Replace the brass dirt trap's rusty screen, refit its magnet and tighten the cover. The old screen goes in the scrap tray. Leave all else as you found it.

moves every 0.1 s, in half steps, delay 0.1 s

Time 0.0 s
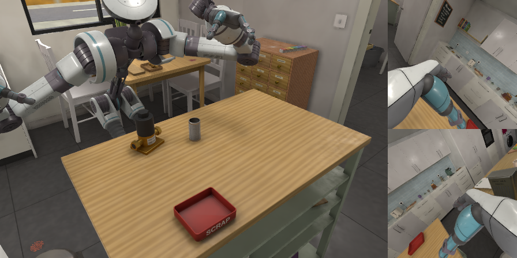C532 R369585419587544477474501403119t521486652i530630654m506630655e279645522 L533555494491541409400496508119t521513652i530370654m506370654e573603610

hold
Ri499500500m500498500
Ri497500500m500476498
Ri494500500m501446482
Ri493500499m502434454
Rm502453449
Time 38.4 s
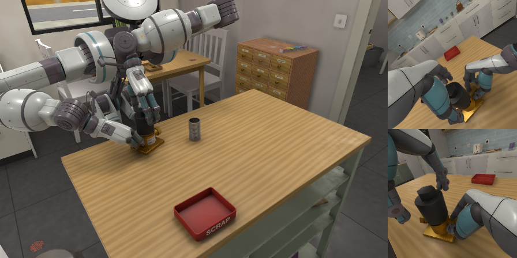C532 R446640459536576553582500443005t522541653i523578654m509555578e293600475 L452617469501600501447500585099t522501653i530382655m506383654e532543552

L502500501498594504500e576546562
L503500499498586504500e560538554
L501498498498580504500
L501498498500576504500e538556523
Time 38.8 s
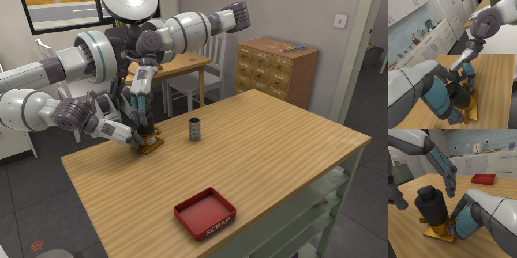C532 R446640459536577553582500443005t522541653i523578654m509555578e293600475 L453617470502600500514500599098t522501653i530383654m506383654e547551565

L501500498500572504500
L503500499500570504500
L501502498501570503500
L501500498501570503500e502570479
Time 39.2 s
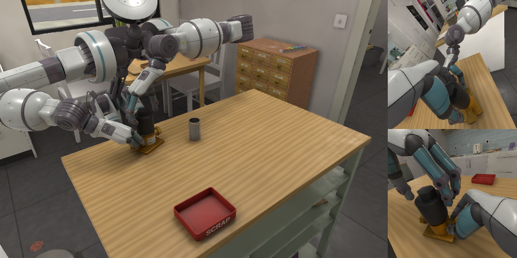C532 R446640459536577553582500443005t522541653i523578654m509555578e293599475 L453617470501600500563500577098t522501653i530383654m506383654e553564567

L499500497501574503500
L498502499502580501500
L500502500502582501500e465556445
L498500499502576501500e459522447
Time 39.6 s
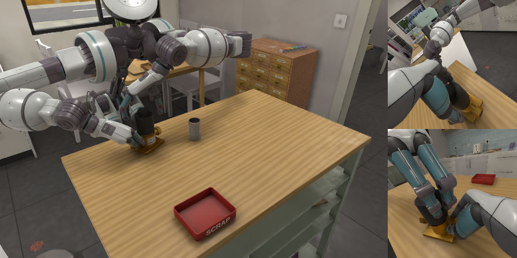C532 R446640459536577553583500444005t522541653i523578654m509555578e293599475 L453617470500600500595500530098t522501653i530383654m506383654e551579560

L498498499500568500500
L498500499501544498500e468504464
L498502499503516499500
hold
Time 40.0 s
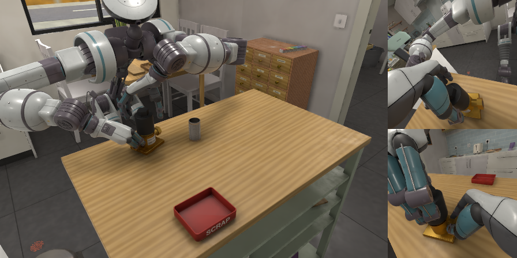C532 R446640459536577553583500444005t522541653i523578654m509555578e293599475 L453617469500600499599500490098t522501653i530383654m506383654e544584551

hold
L504500497t500498500i500502500m500502500
L503500495500498500500t500494500i500505500m500505500
L502500496500496500500t500491500i500508500m500508500
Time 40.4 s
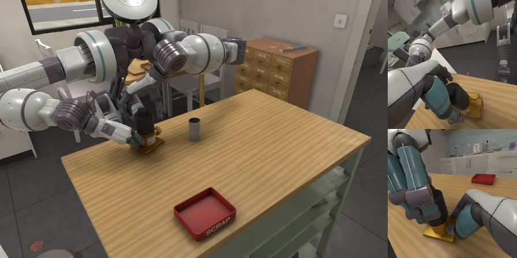C532 R446640459536577553583500444005t522541653i523578654m509555578e293599475 L453617469500600500599500490096t522500653i530384654m506384654e543583550

L501500498500494500500t500490500i500510500m500510500
L501500498500478500500t500489500i500511500m500511500
L500500500500458500500t500489500i500511500m500511500
L502498501500436500500t500489500i500505500m500511500e540466551
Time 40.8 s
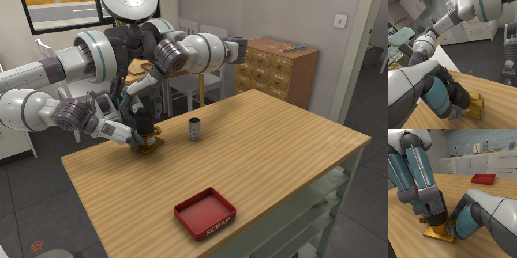C532 R446640459536576553583500444005t522541653i523578654m509555578e293599475 L453617468500600500600500503071t522488653i530396654m506397654e545583552

L502498501500420500500t500490500i500499500m500511500
L504496502500418500500t499502500i500501500m500499500e534428559
L502498501499424502500t500489499i499511499m501503499
L502498501497428501500t501473495i499522497m501509497
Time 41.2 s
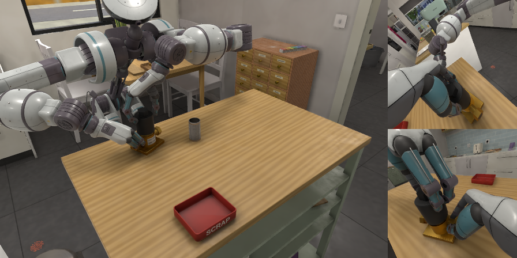C532 R446640459536576553583500443005t522541653i523579654m509555578e293600475 L453617469501600501583499556064t522483653i530397655m505400655e552572562

L502498501497430501500t503462491i499527496m500514497e494410530
L500496500497430501500
L500496500498430499500t503461490i499528495m500514497e478434505
L499500502500428500500m501514497e482490482
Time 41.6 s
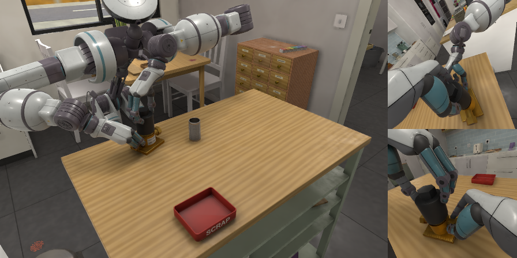C532 R446640459536577553583500444005t522541653i523579654m509555578e293599475 L453617469500600501543500590059t522480653i530400654m505403654e551554569

L500500500500422500500e486540460
L501500498501416498500e475532447
L498498499499408497500
L496498500500402496500e426452437
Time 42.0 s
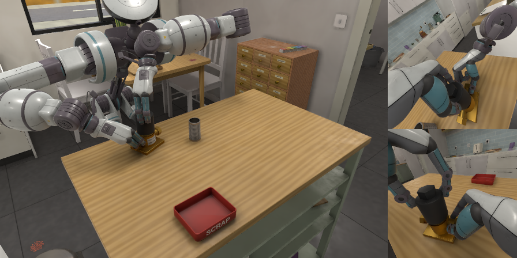C532 R446640459536577553582500443005t522541653i523578654m509555578e293599475 L454617469498600501484499599059t522481653i530400654m506403654e547556562

L496500498502396496500
L498500499502392496500e402456427
L500498500502394496500e398450436
L500500500502396496500
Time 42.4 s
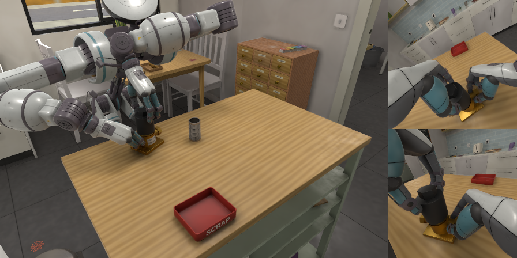C532 R446640459536577553582500443005t522541653i523579654m509555578e293599475 L453617469498600500419498558059t522481653i530400654m506403654e531548549

L500498500502394496500e415494442
L501500498504394495500
L500500500504406495500e435502459
L500500500504424497500e449486477
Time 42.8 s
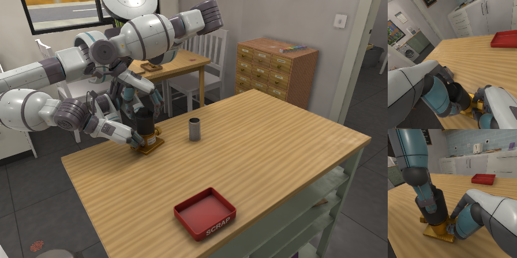C532 R446640459536577553582500443005t522541653i523579654m509555578e293600475 L453617469499600500401499484059t521481653i530401654m506404654e514546537

L502496501502452496500
L501490503501480498500e481484497
L501490503
hold
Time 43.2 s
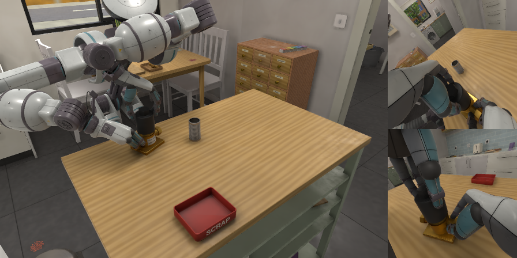C532 R446640459536577553582500443005t522541653i523578654m509555578e293599475 L453615469500600499410499456059t521481653i530401654m506404654e507543534

hold
Rt504532487i507464484 L498496499
Rt502516495i503482494 L498478499e491482505
Rt500500499i500500501 L498456499502498501500e483460512
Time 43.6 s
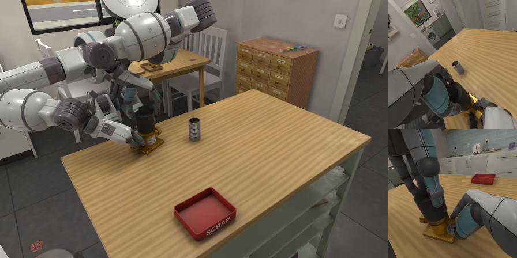C532 R446640459536577553582500443006t522541653i523578654m509555578e293599475 L453615469500600500410500456059t521481653i530401654m506404654e507542534

Rt500499500i500501500 L496430500502496501500e474438521
L502414501500496500500e471428528
Ri500500499 L529422501e489434537
Rt500499500i500501500 L563440500500496500500e512452539
